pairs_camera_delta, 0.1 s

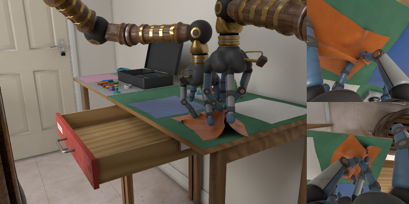R 220 13 811, 3 97 26, -99 -1 17, 0, tips 0 -2 178, 121 0 175, 0 17 177, -121 0 174. L 166 41 966, 4 97 25, -100 6 -7, 31, tips 0 17 179, 143 0 160, 0 -34 179, -146 0 158. Base. Camera 1134, -3 -97 -26

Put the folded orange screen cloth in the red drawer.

R: position x=+0 y=+0 z=+0 thumb thumb_x=+0 thumb_y=+2 thumb_z=-1 index index_x=+1 index_y=+0 index_z=-1 middle middle_x=+0 middle_y=-4 middle_z=-2 ring ring_x=+0 ring_y=+0 ring_z=+0 | L: position x=-1 y=+2 z=+0 rotation rx=+0.0 ry=-0.1 rz=+0.4 grip=-6 thumb thumb_x=+0 thumb_y=-6 thumb_z=+0 index index_x=+4 index_y=+0 index_z=-4 middle middle_x=+0 middle_y=+1 middle_z=+0 ring ring_x=-1 ring_y=+0 ring_z=-1 | base forward=+0 left=+0 turn_left=+0.0
